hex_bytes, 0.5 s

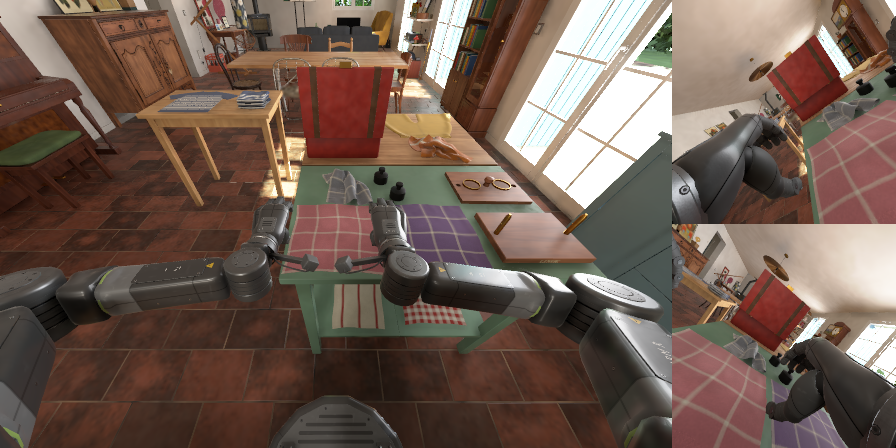R 99 418 407, -1 77 64, 1 -64 77, 62, tips 15 8 124, 21 85 126, 4 85 125, -12 85 122, -27 92 108. L -127 418 413, 3 77 64, -2 64 -77, 61, tips 15 -8 124, 21 -85 126, 4 -85 125, -12 -85 122, -28 -92 108. Base. Head 0 40. Camera 526, 0 71 70, 100 0 0

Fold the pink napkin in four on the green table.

80170489480080080080480081F8008007DA8008007F68078007D28008007AF8008058F98908008008008898007BB8007FF83880080081D801800832801801854805800800800800800
